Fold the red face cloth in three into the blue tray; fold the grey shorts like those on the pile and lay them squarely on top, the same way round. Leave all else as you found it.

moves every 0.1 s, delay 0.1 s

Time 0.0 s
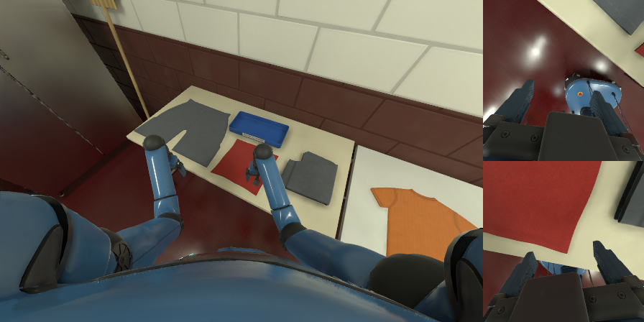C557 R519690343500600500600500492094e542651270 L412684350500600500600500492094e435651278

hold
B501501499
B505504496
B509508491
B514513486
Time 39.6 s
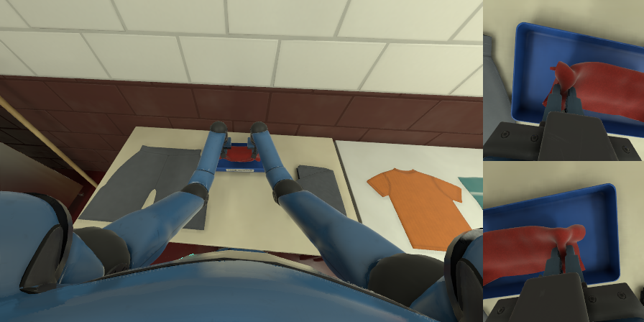C557 R518691390501598521600500498011e537630300 L473691391500598521600500498012e456638300

L500500500
hold
hold
hold
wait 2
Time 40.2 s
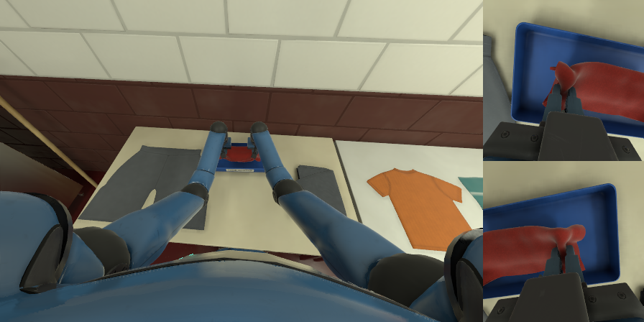C557 R518691390501598521600500498011e537630300 L473691391500598521600500497012e456638300

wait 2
R500508500499500500500 L500508500499499500500
R500516500 L500516500498499500500
R501520501498499500500 L500520501498500500500
R500520502498499500500 L500520501498500500500
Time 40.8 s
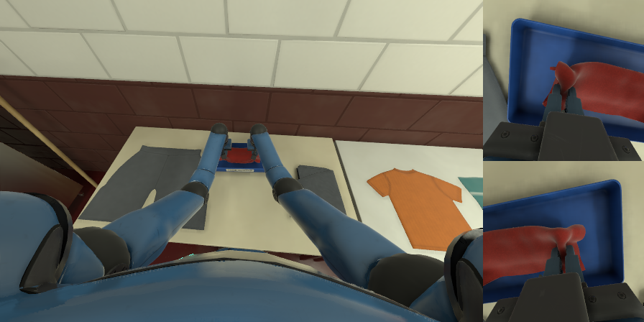C557 R518697390500598518600500498011e537628302 L473697391500598518600500498012e457637302

R500518501498500500500 L500518501498500500500
R500516500498500500500 L500516501498500500500
R500513500498500500500 L500513499498499500500
R500509500498500500500 L500509499498499499500
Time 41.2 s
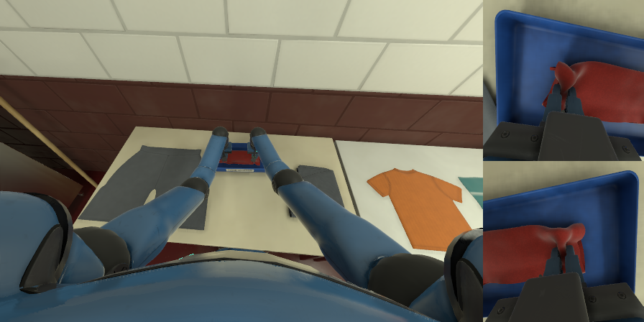C557 R518705390501599515600500498011e536621308 L473705391500599515600500498012e457634305

R500506499 L500506499
R500504499 L500506499
R500504499
hold
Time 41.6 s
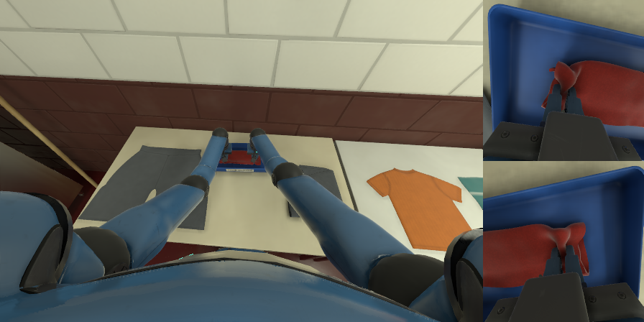C557 R518706391500599514600500498011e535618311 L473706392501599514600499498012e457633307

hold
hold
R500502500499500500511 L500503500499500501510
hold
L500504500500500500500
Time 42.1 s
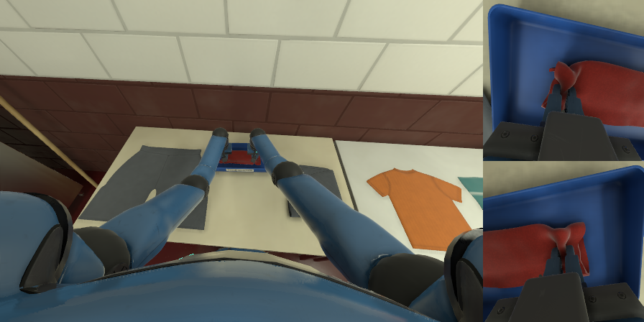C557 R518706391500599514600500497011e535617312 L473706392500599514600500498014e457633307

hold
L500502499
R500502499
R501502499500500500510 L499503500500500500510
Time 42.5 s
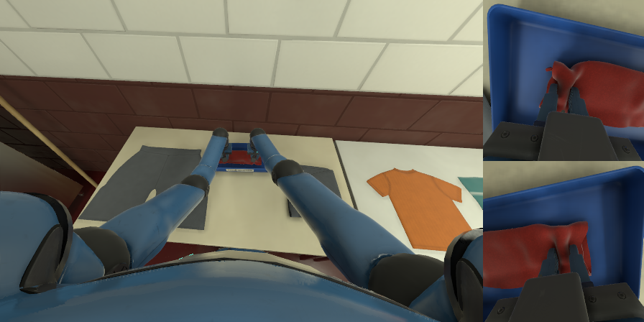C557 R518706391500599514600500497022e535617311 L473706392500599514600500498022e457633307

R503502499 L496503500
R505502499500500500510 L495502499500500500510
R506502500 L494502499
R506502500500500500509 L494503500499501500509
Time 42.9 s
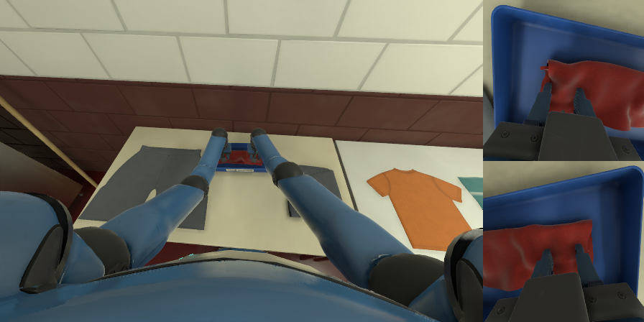C557 R519706391500599514600500497041e536619310 L471706392501599514600500498041e456633306

R507502499 L493503500
R507502499 L493502500
R506501499 L494502499
R504499500 L495500499
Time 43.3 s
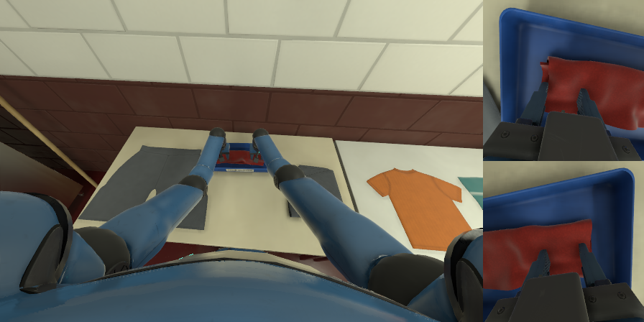C557 R522706391500599514600500497049e537621309 L469706392501599514600499497050e455633307

R502496500 L497496499
R501489499 L499489498501500501500
R501480497501500500500 L499481497
R501472493502500500500 L498473494502500500500
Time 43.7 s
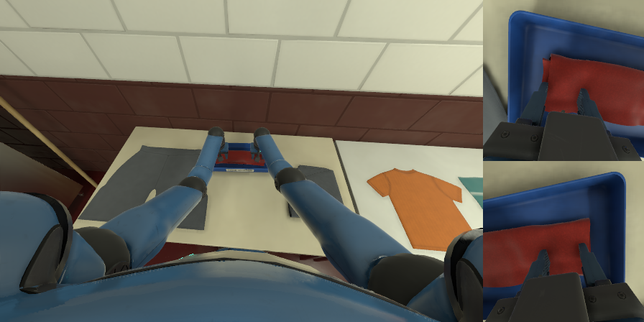C557 R523704390500599514600500497050e538623306 L468704391501599514600500497050e455635304

R501468488503500500500 L497467489503500500500
R501469482 L496468482
R501473476 L495473476
R501482479 L496482479
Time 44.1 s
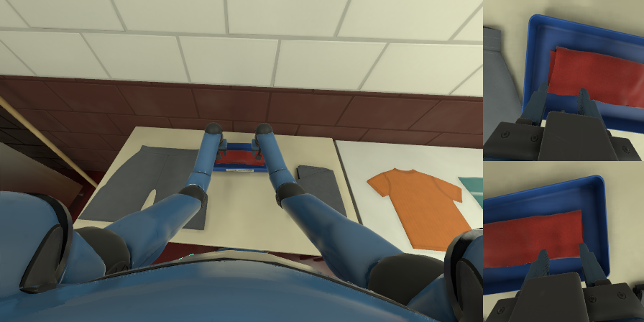C557 R523691385500598517600500497050e540634297 L467691387500598518600500498050e454640298

R500492489 L498493490
L500499498
hold
hold
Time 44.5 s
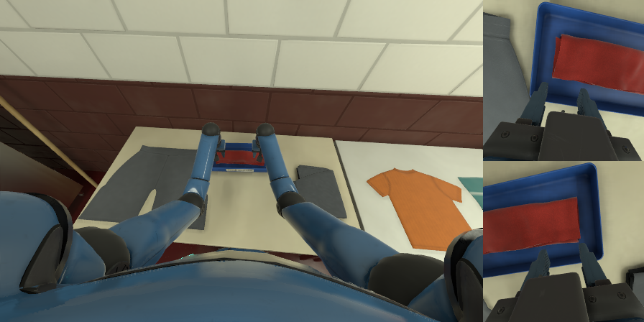C557 R523686380500598517600500497050e540638292 L465686381500599517600500498050e453643293

hold
hold
R500499499 L500499499
hold
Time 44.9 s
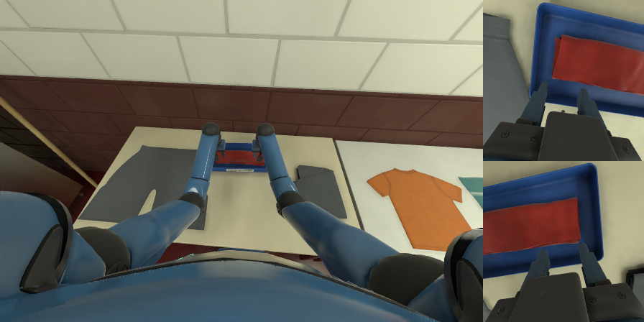C557 R523686380500599517600500497050e540638292 L466686381500599517600500498050e453643293

hold
hold
B501502502
B502508509
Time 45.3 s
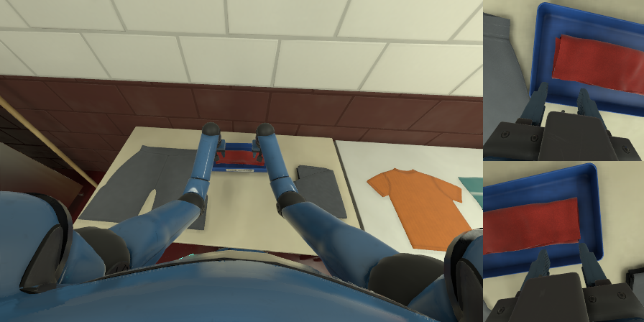C557 R523686380500599517600500497050e540638292 L465686381500599517600500498050e452643293

B505517519
B508526529
B510534539
B512542548
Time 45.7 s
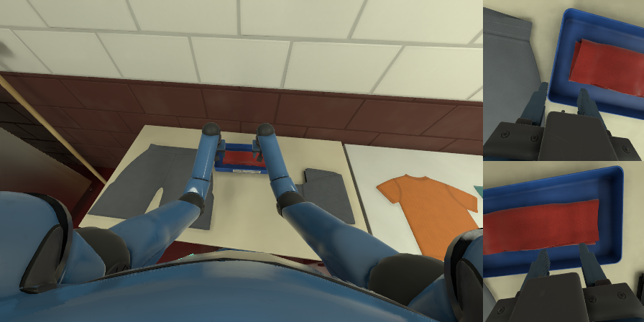C557 R523686380500598517600501497050e535638294 L465686381500598517600501498050e448643294

B513548555
B514554561
B515559567
B516562571
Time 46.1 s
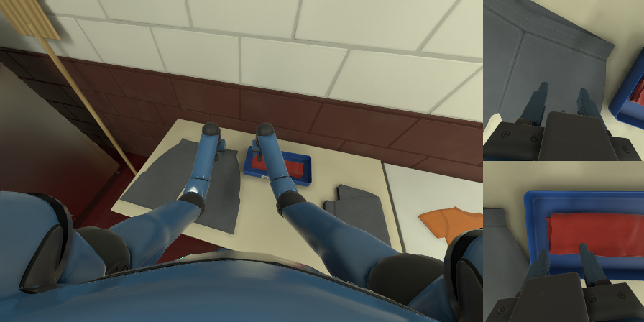C557 R523686380500599517600501497050e534638294 L465686381500599517600500498050e447643293

B516565574
R499499499 B517567576
B517566576
B516564575
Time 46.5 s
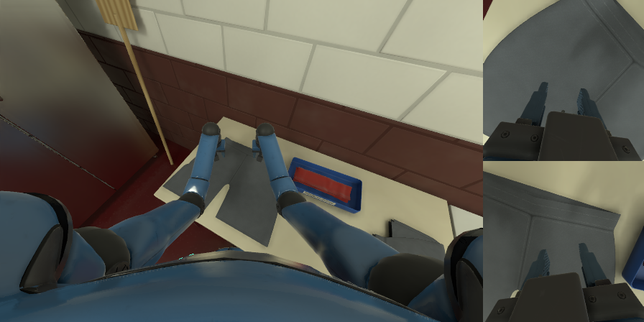C557 R523686379500599517600500497050e540638292 L465686381500599517600500498050e453643293

B516562570
B515559566
B514554562
B513547555
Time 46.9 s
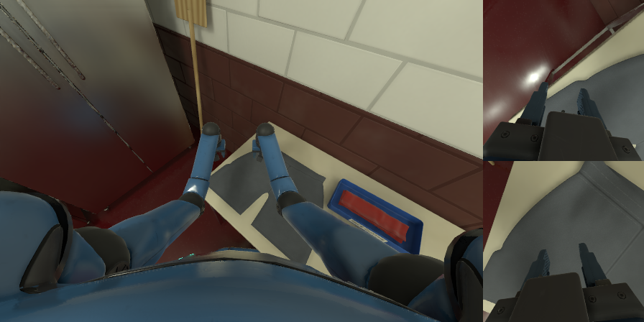C557 R524686379500599517600500497050e541638292 L466686381500599517600500497050e453643293

B512540547
B509532538
B507524529
B505516518
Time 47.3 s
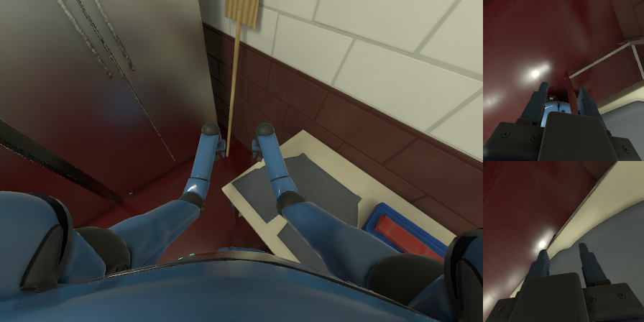C557 R524686379501599517600500497050e540638292 L466687381501599517600500497050e453643293

B503508508
hold
hold
hold
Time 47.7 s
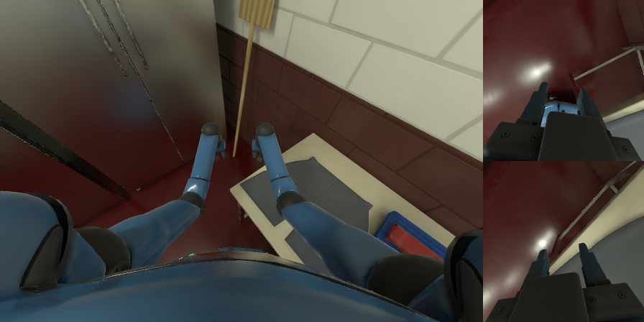C557 R524686380501599517600500497050e541638292 L466686381501599517600500497050e454643293

hold
hold
R508501501501503500500 L503502496500503500500
R518503502501506499497 L508503492499506500497
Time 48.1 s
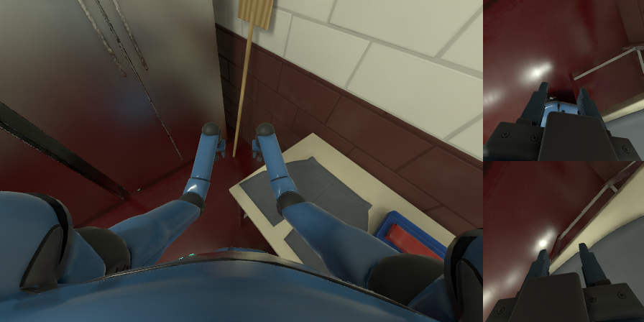C557 R524686380500599517600500497050e540638292 L466686381500599517600500498050e453643293

R526504502501507499500 L512504489498507501500
R529503502502508499500 L514504488498508501500
R532504502502510499500 L514505486498509501500
R533505503502511499500 L515506485498511501500
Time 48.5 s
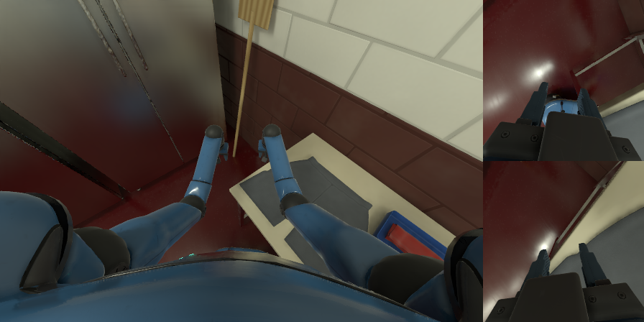C557 R535688381504598519599499485047e545639291 L471688376501599515599501485047e454645290

R536506503502511499500 L516507484498512501500
R539506503502512499500 L517507483498512501500
R542506504502513499500 L518507482498512501500
R543506504503513498496 L519507482498513501496
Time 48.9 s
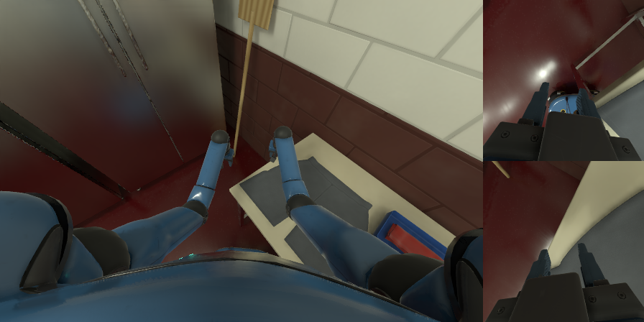C557 R552691382509597521595499467047e551640291 L478691369502599512595502468047e457647286

R544506504503513498500 L520508481497513501500
R544506503503513498500 L520507481497513501495
R544506504503513499500 L519508481498514501500
R542507503502513499500 L518508482498513501500
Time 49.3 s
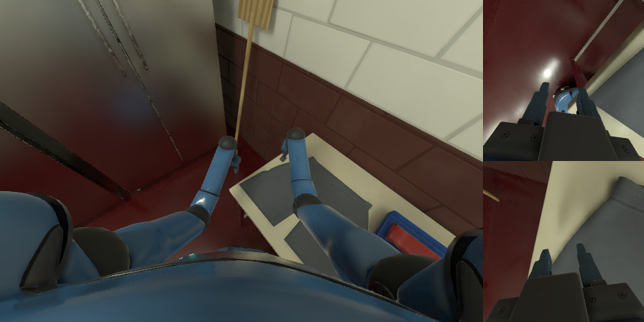C557 R569693384515596522587498451043e556640291 L486694362502600508587502452047e458648283

R541506503502513498500 L518507482497512501500
R540505503502513498496 L518507483497512501497
R538505503502512499500 L517507484498512501500
R536505503502511499500 L516506484498511500500
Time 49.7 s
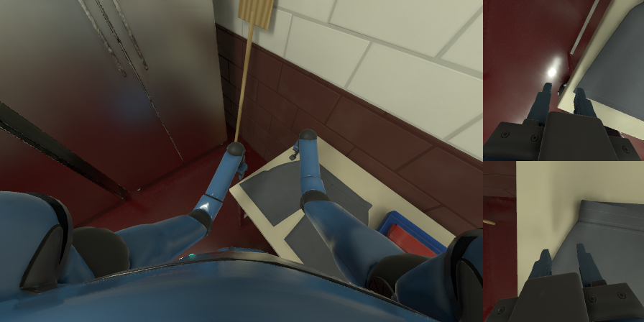C557 R587696385521595522576498435043e562637294 L494698354501600504576502435039e460649280

R532504502502509498500 L514505486498510500500
R528504502502508499500 L512504488498509501500
R525503502502508499500 L511504489499508501500
R521502501502507499500 L509503491499506500500
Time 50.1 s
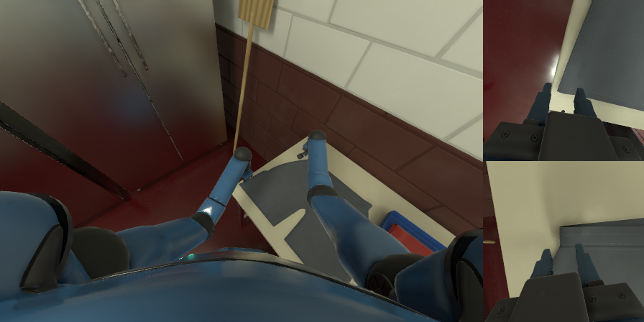C557 R602699387525595521565499424039e568633297 L500700348500600501565500424039e462650277

R512501500 L505502494499504500500
hold
hold
hold
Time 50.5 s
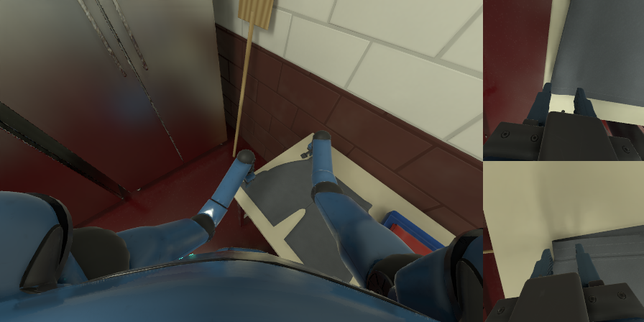C557 R607699387527594521561500420039e570631299 L503701345500600500560500420039e463650276

hold
R500500500
R501502500 L500502500
R501506500 L501505500
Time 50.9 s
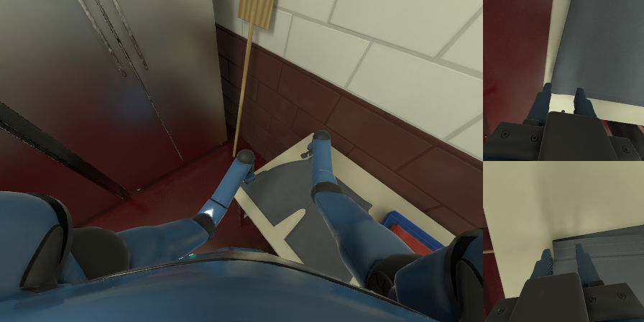C557 R607700387527594521561500421039e570631299 L503701345500600500560500420039e463650276

R502510500 L501509499
R502512500 L501511499
R502512500 L501511499
R501512500 L501510499
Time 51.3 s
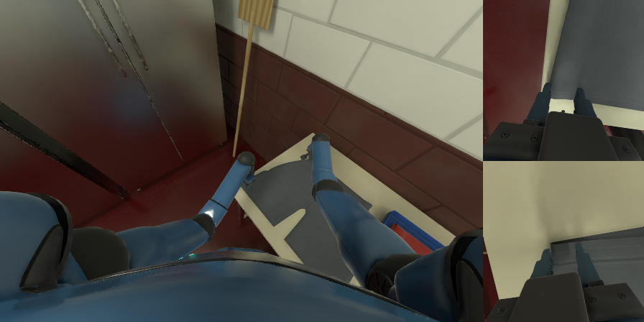C557 R608704387527594521561500420039e571630300 L503706345500600500560500420039e463650276

R501509500 L501508500
R501506500 L500506500
R500505499 L500505500
R500505499500500500497 L500505500500500500497
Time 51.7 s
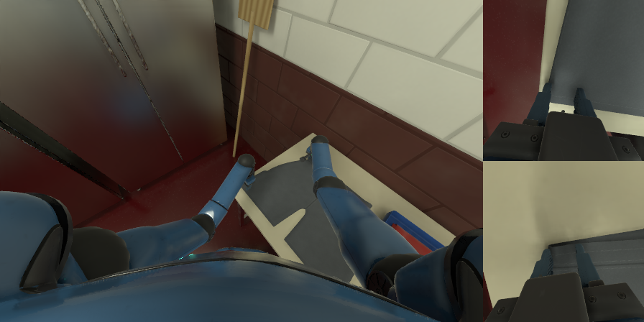C557 R609708387527594521561500421039e571628302 L503709345500600500560500420039e463650276

R500504499500500500496 L500503500500500500509
R500503499500500500509
hold
L499503500
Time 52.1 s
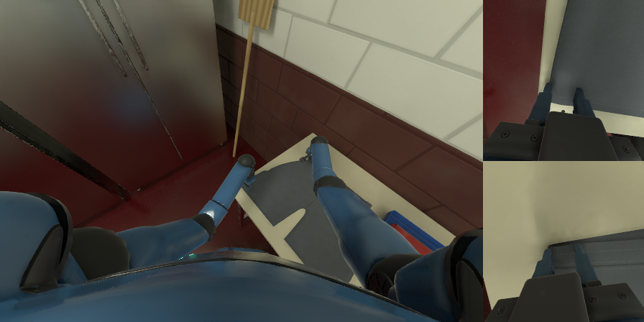C557 R609708388528594521561500421035e572627303 L504710346500600500560500420036e463650277

hold
hold
R500503500499500500495 L500503500500500500494
hold
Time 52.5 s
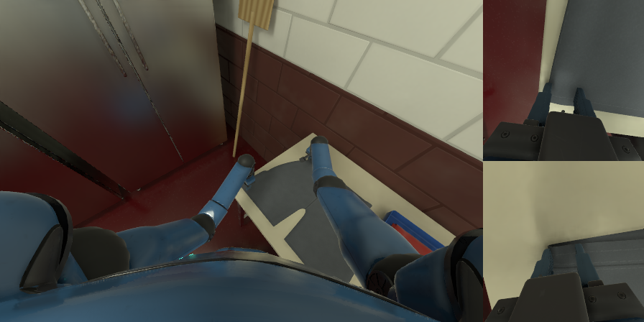C557 R609708387528594521561500421038e572627303 L504709346500600500560500420038e463650277

R500503500500500500494
hold
hold
hold
R500503499500500501495 L500503499500500500495
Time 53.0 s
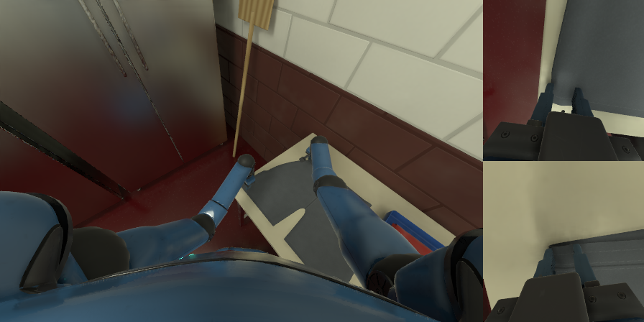C557 R609708388528594521561500420032e572627303 L504709346501600500560500420033e463650277

R501503499 L500503498
R502504498500500500495 L501503498500500501495
R502503497 L501503497
R502503497499500500495 L501503497500500500495
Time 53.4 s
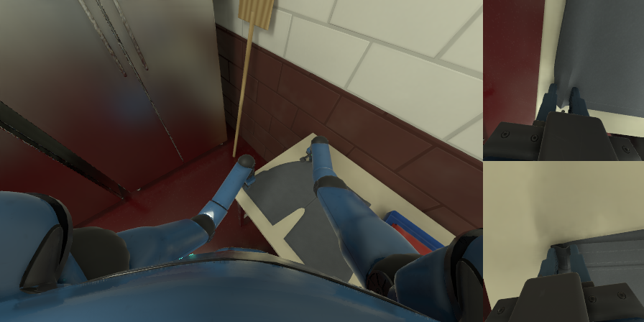C557 R609708387527594521561500420022e572627302 L504709345500600500560500420023e463650276

R503504497 L502503497
R503504496500500500495 L502503497500500500495
R503503496 L502503496
R502503496500500500493 L502503496499500501493
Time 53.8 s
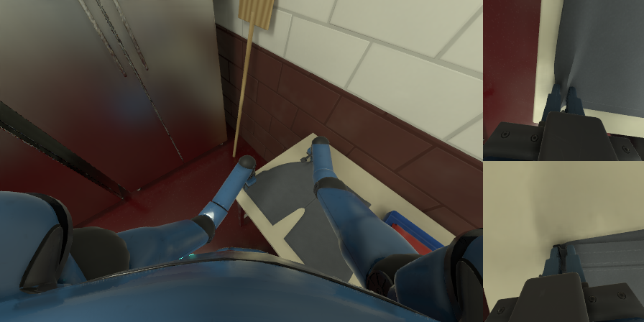C557 R610708386527594521561500420013e572629301 L505709344501600501560500420013e463650276

R502504497499500500493 L502503497499500501494
R503504497 L501503497
R503504497 L501503497
R502503497 L501503497
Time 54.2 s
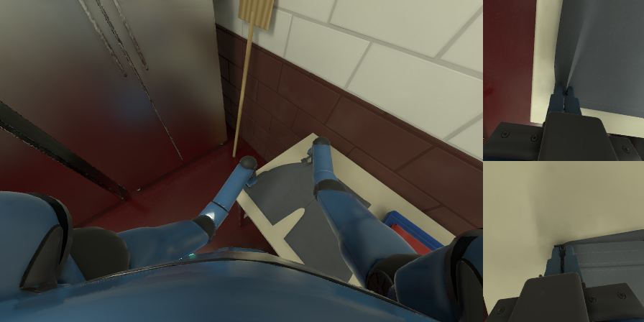C557 R611708385527594521561500420009e572629300 L506709343500600500560500420007e464650275

hold
R501504498
hold
hold
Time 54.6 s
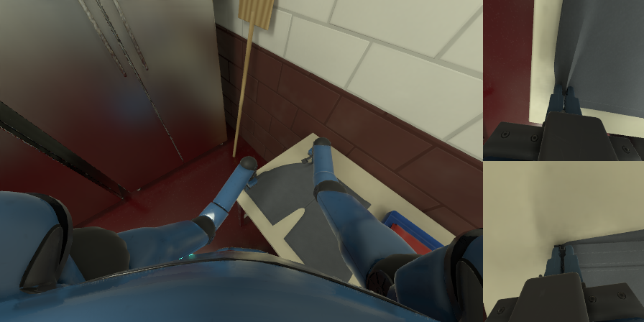C557 R611708385527594521561500420009e572630300 L506709343500600500560500420007e464650275

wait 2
R501495498501500501500 L500493498501500498500
R501487497503500501500 L500482498502500496500
R502483497504500501500 L501475498503499495500
R502482497504500502500 L502474496503499495500
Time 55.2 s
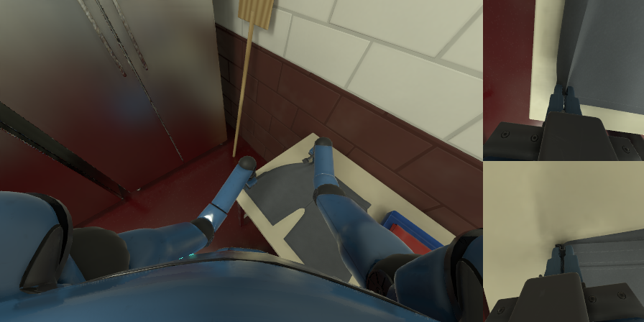C557 R611706384526594523560502420008e571633296 L506706342503600502560500420007e462651272

R502481496504501502500 L503472495503500494500
R504480495505501502500 L504470495504500493500
R505480494505500503500 L505469493504499492500
R506480492505500503500 L507467491504499492500
